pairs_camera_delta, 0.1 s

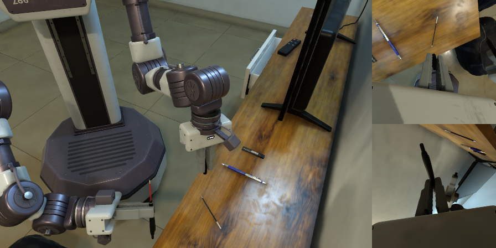R -65 190 595, 100 -3 3, -3 -18 98, 8. L 47 114 661, 2 85 52, -91 23 -33, 11. Camera 664, 0 -71 -70

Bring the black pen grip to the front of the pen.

R: position x=+0 y=+0 z=+0 rotation rx=+0.0 ry=+0.0 rz=+0.1 grip=-8 | L: position x=-49 y=-11 z=-35 rotation rx=-7.7 ry=+7.5 rz=+4.2 grip=-3
